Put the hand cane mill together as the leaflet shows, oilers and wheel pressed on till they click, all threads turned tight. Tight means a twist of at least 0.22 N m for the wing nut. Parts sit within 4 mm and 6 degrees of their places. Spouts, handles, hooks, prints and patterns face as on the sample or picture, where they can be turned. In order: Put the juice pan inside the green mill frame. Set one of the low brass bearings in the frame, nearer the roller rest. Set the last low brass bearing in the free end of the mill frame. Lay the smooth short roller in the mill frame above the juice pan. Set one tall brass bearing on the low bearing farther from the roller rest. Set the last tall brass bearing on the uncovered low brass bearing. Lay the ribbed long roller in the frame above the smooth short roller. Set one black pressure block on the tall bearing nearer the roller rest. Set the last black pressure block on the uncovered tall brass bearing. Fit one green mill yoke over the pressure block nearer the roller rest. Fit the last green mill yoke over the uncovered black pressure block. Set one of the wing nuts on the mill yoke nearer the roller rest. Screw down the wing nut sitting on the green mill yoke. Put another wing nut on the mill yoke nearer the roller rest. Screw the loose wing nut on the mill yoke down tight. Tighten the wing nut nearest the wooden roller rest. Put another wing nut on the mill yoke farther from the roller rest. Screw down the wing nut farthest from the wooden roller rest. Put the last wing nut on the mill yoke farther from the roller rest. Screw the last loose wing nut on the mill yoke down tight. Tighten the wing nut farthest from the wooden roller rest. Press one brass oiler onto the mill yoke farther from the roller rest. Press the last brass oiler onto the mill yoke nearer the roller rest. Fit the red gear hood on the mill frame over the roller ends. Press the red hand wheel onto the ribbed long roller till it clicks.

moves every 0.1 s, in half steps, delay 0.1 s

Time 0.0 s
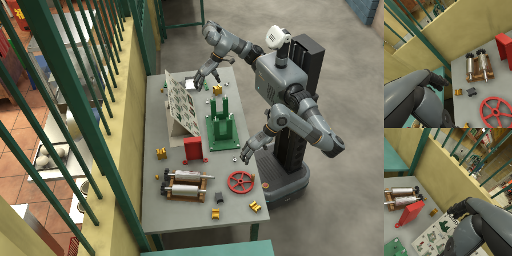C548 R497789581501600500408501461096t517487622i529606624m506607625r482607621e506767676 L543814484501600501592499539096t517513622i529394623m506393625r482393621e634823495

hold
B500500503
B500500512
B500500526
L503500497 B500500539
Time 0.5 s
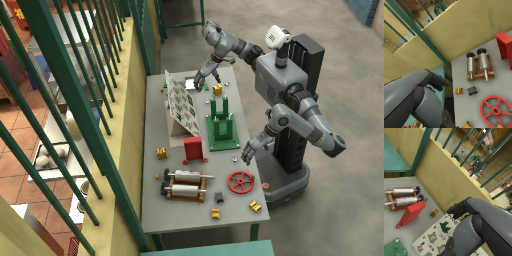C548 R498789578501600500409501458096t517487622i529606624m506607625r482607621e504767673 L547813483501600500591499542096t517513622i529394623m506393625r482393621e639823496

R503500495 B500500550
B500500558
L503500500 B500500566
B500500571
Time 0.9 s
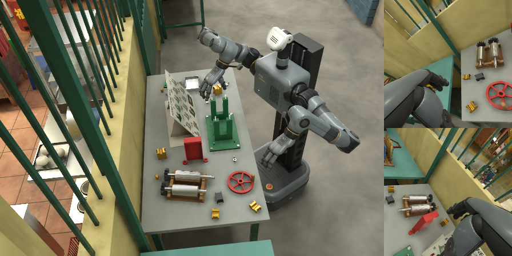C548 R505789562501600500416501445096t517487622i529606624m506607625r482607621e499767660 L568814475501600501584499555096t517513622i529394623m506393625r482393621e653823500

B500500575
B500500577
B500500577
B500500575
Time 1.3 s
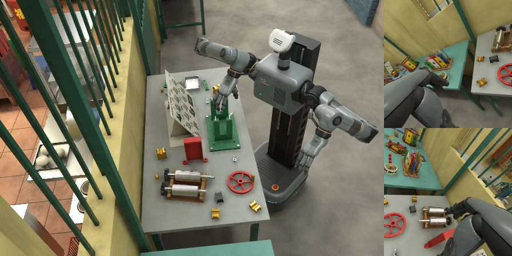C548 R521789541501600500431501428096t517487622i529606624m506607625r482607621e493767635 L602814470500600501569499572096t517513622i529394623m506393625r482393621e679823514

B500500570
B500500564
B500500555
B500500545
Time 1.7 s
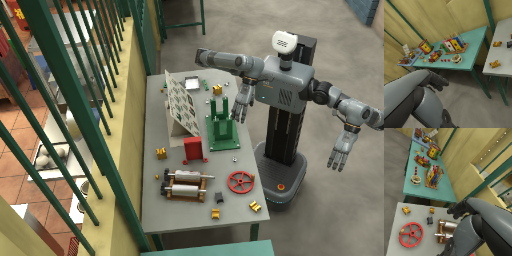C548 R540789525500600501447501415096t517487622i529606624m506607625r482607621e493767610 L634814472500600501553499585096t517513622i529394623m506393625r482393621e700823532

B500500534
L497498500 B500500522
R497500503 B500500510
L494500499 B494500502
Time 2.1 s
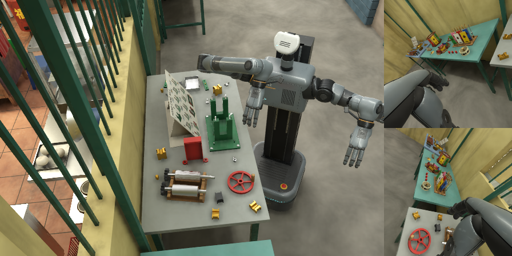C548 R549789519500600501455501411096t517487622i529606624m506607625r482607621e495767598 L648814475500600501545499589096t517513622i529394623m506393625r482393621e710823542

L496500501 B481500499
B466500500
B454500501
B446500501
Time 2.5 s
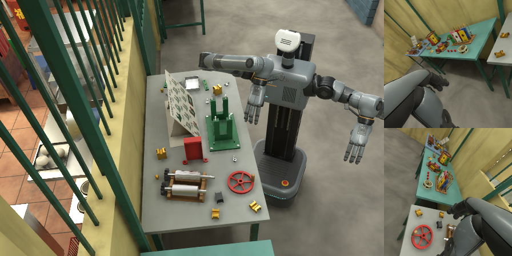C548 R555789530501600501455501411096t517487622i529606623m506607625r482607621e501767609 L653814486500600501545499589096t517513622i529394623m506393625r482393621e716823554

B443500501
R497500500 B444500501
B450500501
B460500501
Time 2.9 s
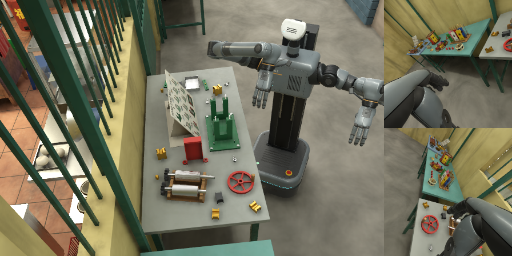C548 R565789550500600500456500410096t517487622i529606623m506607625r482607621e509767626 L663813507500600501545499590096t517513622i529394623m506393625r482393621e724823571

B473500501
B488500500
B498500495
B501500484
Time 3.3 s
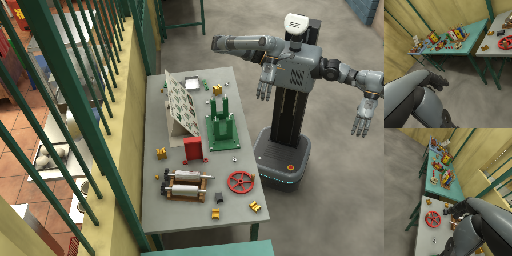C548 R570788560500600500456500410096t517487622i529606623m506607625r482607621e515767637 L668813516500600500544500590096t517513622i529394623m506393625r482393621e730823583

B501500471
L498496504 B500500458
L497496505 B500500448
R498500504 B500500440
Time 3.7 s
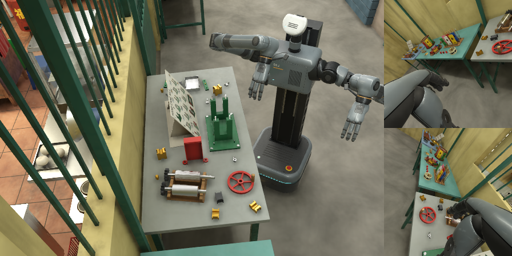C548 R558789566500600500446500416096t517487622i529606623m506607625r482607621e513767650 L650813511500600501555499584096t517513622i529394623m506393625r482393621e720823571

L496500498 B500500434
R497500500 B500500428
B500500424
R498498504 B500500422
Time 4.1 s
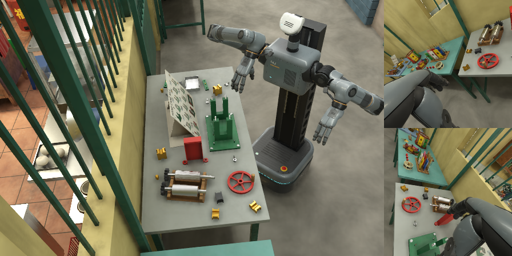C548 R541789580501600501431501427096t517487622i529606623m506607625r482607621e512767667 L622814509500600501569499572096t517513622i529394623m506393625r482393621e705822558

L500500503 B500500422
B500500425
B500500430
B500500436
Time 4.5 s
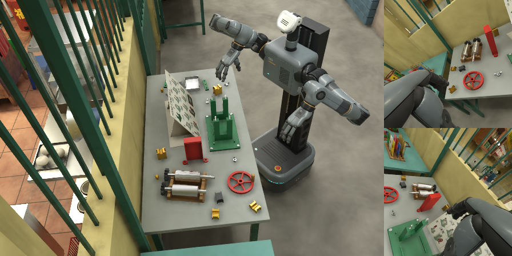C548 R523789605501600500415501447096t517487622i529606623m506607625r482607621e519767700 L584814516501600501585499553096t517513622i529394623m506393625r482393621e673823540

R503500500 B500500444
B500500453
B500500464
R502500496 L503500497 B500500476
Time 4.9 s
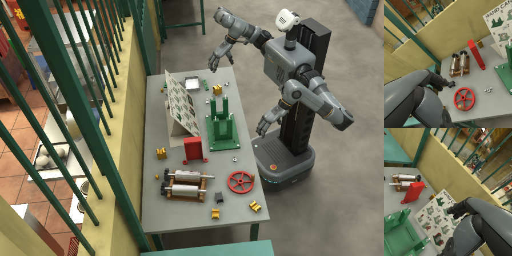C548 R516789621501600500408501460096t517487622i529606623m506607625r482607621e526767715 L563814524501600501592499539096t517513622i529394623m506393625r482393621e655823534

B500500488
L505500496
hold
hold
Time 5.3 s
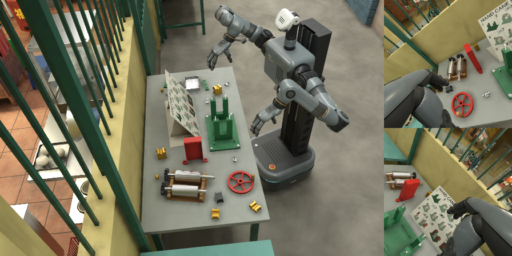C548 R516789623501600500407501462096t517487622i529606623m506607625r482607621e527767717 L560814525501600501593499537096t517513622i529394623m506393625r482393621e652823534

hold
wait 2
Lr500502501
Lr502525501
Lr505554485
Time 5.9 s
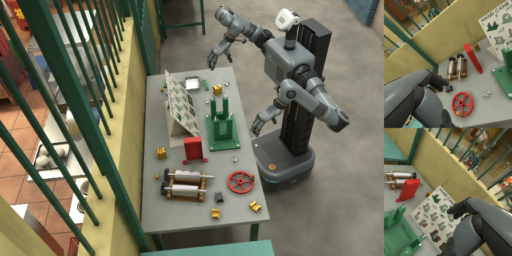C548 R516789622501600500407501462096t517487622i529606623m506607625r482607621e527767717 L560814524501600501593499538096t517513622i529394623m506393625r482395622e652823534

Lr504558459
Lr502537447
hold
Lr500502485
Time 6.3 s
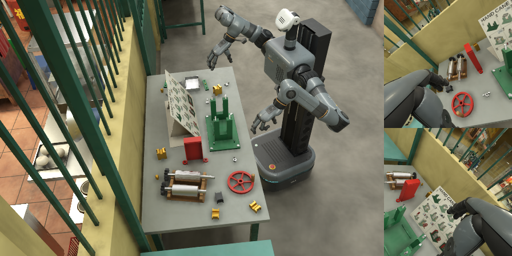C548 R516789623501600500407501462096t517487622i529606623m506607625r482607621e527767717 L560814525501600501593499538096t517513622i529394623m506393625r487459575e652823534

Lr500500496
Rt500503501i500497501m500497500r500497500 L500502497t500497501i500503501m500503500
R498504507497504500500t500508502i499492501m500491500r501491500 L498508488t500492502i499508501m500509500r500500499
R496510514494510502500t500511501i499489501m500488500r501488500 L494518477t500488502i499511501m500512500
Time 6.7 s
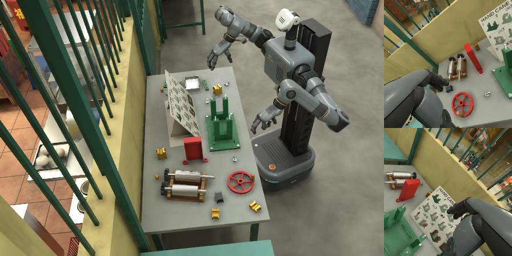C548 R516789623501600500407501462096t517488622i529605624m506606625r482606621e527767717 L560814524501600501593499538096t517512622i529395624m506394625r487459567e652823534

R492516525490518503500t500511501i499488500m500488500r501489500 L489534458t500490501i499512500m500512500
R488520533487524503500t500511500i499489500m500488500r501488500 L485546440t500489500i499511500m500512500
R488524539486528501500t500511500i499489500m500488500r501488500 L485558427t500491500i499511500m500512500
R485526541486532501500t500511500i499488500m500488500r501488500 L484564420t500490500i499511500m500512500
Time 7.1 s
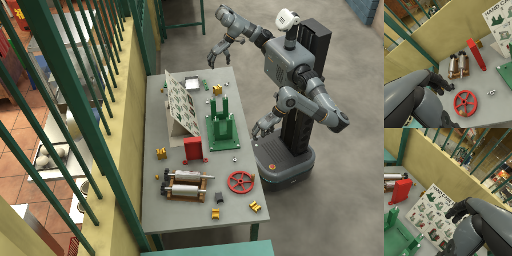C548 R514792627498600493403497474073t517501624i528590625m506591625r483591621e528769723 L558821516501600501593499537073t517499624i528410625m506409625r487460567e652825534

R485524541486534501500t500511500i499489500m500488500r501488500 L484566417t500490500i500504500m500505500
R485522541487534500500t500510500i499488500m500488500r501488500 L484566417t500496500m500501500
R483522542487534497500t500509500i499489500m500488500r501489500 L484568417t500488499i499507499m500507499r500500498
R481520544488536495500t500509500i499494500m500495500r500495500 L484570420498498501500t500500499i500503500m500503500r500500499
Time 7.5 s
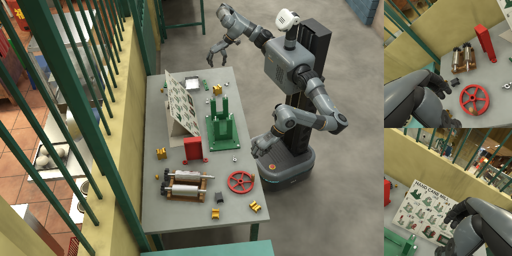C548 R510798637494598482400495503041t517516624i526573625m506574625r485573621e530772733 L554837496501600501593498537053t517488624i527418625m506418625r487460567e650828534

R481520544488536495500t500499500i500499500m500499500r500497500 L484570420498494501500t500494499i500504500m500504499
R483520542489534496500t501514497i499490498m500495499 L484570420498490501500t500503500i500498500m500498500r500500501
R483520542488534495500t500503500i500498500m500498500 L485572422498486501500
R485520541489534493500t500507499i500496499m500498499r500499500 L485574425497482503500
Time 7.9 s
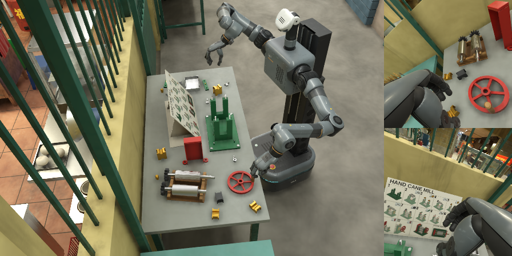C548 R506803646492596474404500529024t517526623i525565624m506568624r485569621e532775739 L551853479501600501591498542045t517484623i526422625m506422624r487460566e644831533

R483518540488534492500t499498501i500504501m500501501 L485576427497480503500
R483518540488534492500m500501500 L486576432498480501500
R483518540490534490500 L487574443498482501500
R484518537490534490500i500501500 L490566456498484501500
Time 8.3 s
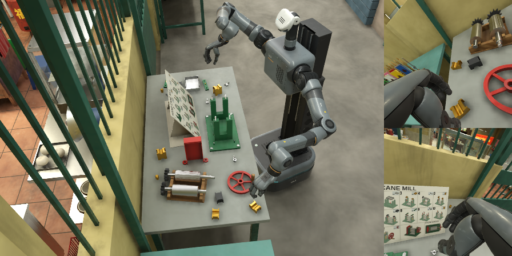C548 R503806653491594468414508550025t517526624i525567625m506568625r486568621e534776743 L549867465501600501585499553048t517486623i527421624m506421624r487460567e637834533

R484516537490534490500 L493550469498488501500
R486516537490534490500e514502517 L495532481498492501500
R487516534490534490500
R487514534490534490500 L500502500
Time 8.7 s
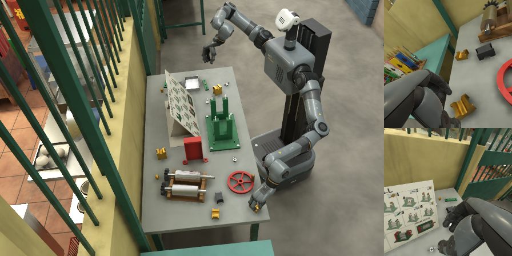C548 R499810662488592463433520571026t517525624i525568625m506568624r486568621e537778748 L547879458500600501580499560048t517486623i527421624m506421624r487460567e630838534

R487516534488534489500
R485516533488534489500
R486516530488534489500
R487516529491532489500
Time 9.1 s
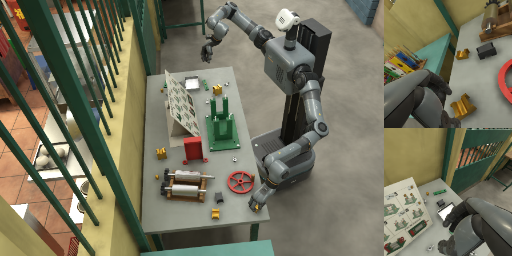C548 R496813668486590459452530582026t517525624i525568625m506568624r486568621e538780750 L547879458500600500580500560048t517486623i527421624m506421624r487460567e630838534

R488514530491532489500
R487514529490534488500
R489514527490534488500
R489514527491534489500
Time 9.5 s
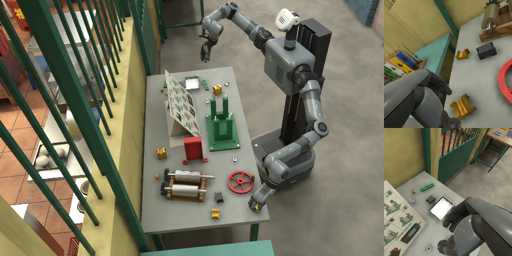C548 R493817675482588456481541589026t517525624i525568625m506568624r486568621e540782753 L547879458500600500580500560048t517486623i527421624m506421624r487460567e630838534

R489516527491534489500
R487516526490534488500
R489514524491534486500
R489514524493534488500
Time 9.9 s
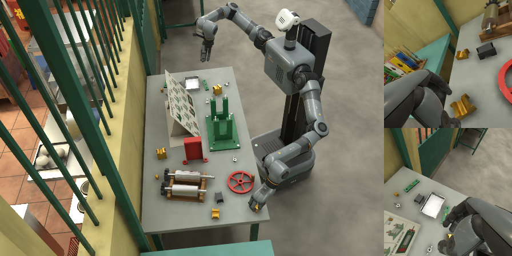C548 R490820681478586455508548587026t517525624i525568625m506568624r486568621e541784754 L547879458500600501580500560048t517486623i527421624m506421624r487460567e630838534

R489514524493534488500
R491514523491532489500
R491514523493534488500
R491516523493534488500
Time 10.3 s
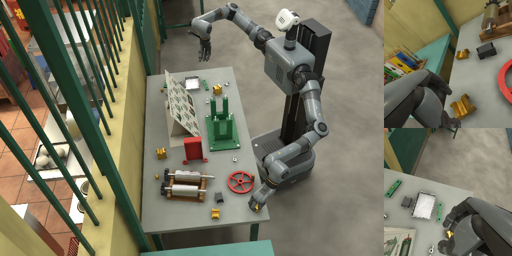C548 R488823686475586455534551579026t517525624i525568625m506568624r486568621e541785755 L547879458500600501580500560048t517486623i527421624m506421624r487460567e630838534

R488516523493534488500
R489514522493530488500
R495508512496518493500
hold
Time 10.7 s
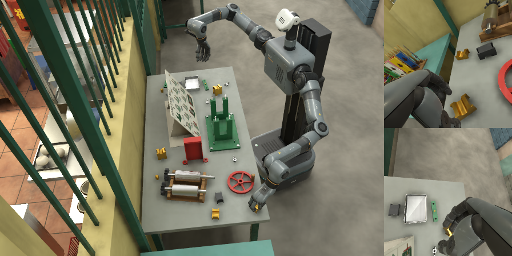C548 R485826690472586457555551567026t517525624i525568625m506568624r486568621e542786756 L547879458500600500580500560048t517486623i527421624m506421624r487460567e630838534

hold
R501500502500502500500
R496506511498514494500
R492512519495528488500
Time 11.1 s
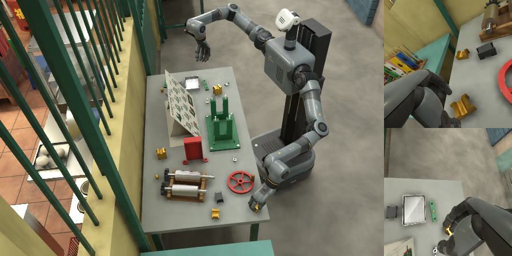C548 R485827691472586458559550564026t517525624i525568625m506568624r486568621e542786756 L547879458500600501580500560048t517486623i527421624m506421624r487460567e630838534

R489516522494534487500
R488518523494534487500e503500503
R489518522494534487500
R489516522494534487500
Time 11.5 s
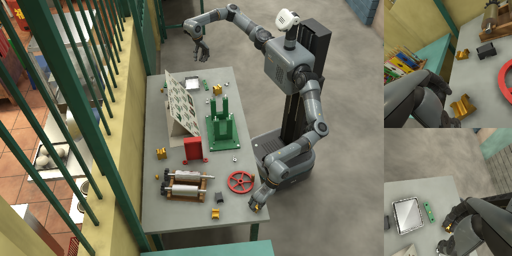C548 R483830696471588462577545545026t517525624i525568625m506568624r486568621e542787757 L547879458500600500580500560048t517486623i527421624m506421624r487460567e630838534

R489518522494534487500
R489518522497534487500
R489518522497534487500
R489520522496534485500
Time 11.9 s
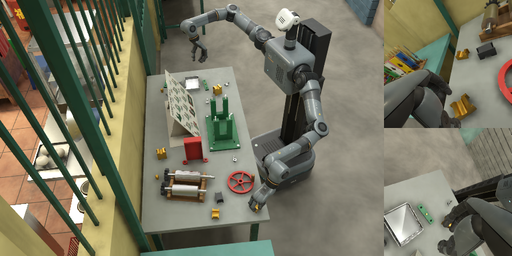C548 R480834701471590467590537521026t517525624i525568625m506568624r486568621e542789757 L547879458500600500580500560048t517486623i527421624m506421624r487460567e630838534

R489520522496534485500
R488520520496532485500
R488522520496532485500
R489524522496534485500
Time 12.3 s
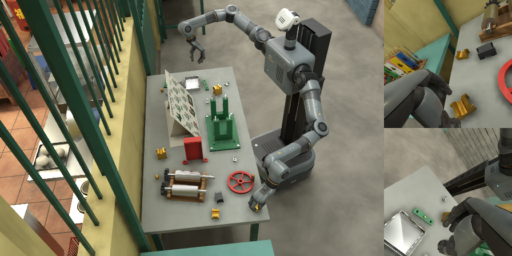C548 R478838705473592471596528499026t517525624i525568625m506568624r486568621e541790758 L547879458500600500580500560048t517486623i527421624m506421624r487460567e630838534

R488524523499534486500
R488524523499534486500
R488526520496534485500
R488526520496532485500
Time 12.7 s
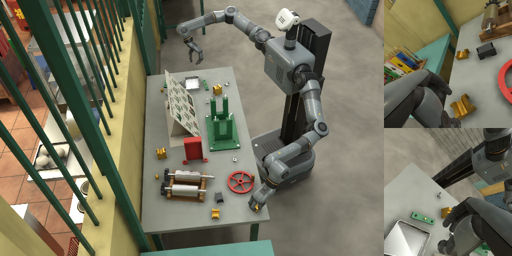C548 R475844711477594476594515471026t517525624i525568625m506568624r486568621e541793758 L547879458500600500580500560048t517486623i527421624m506421624r487460567e630838534

R489528522497532484500
R488530520497532484500
R488532520495534484500
R488532520495534484500
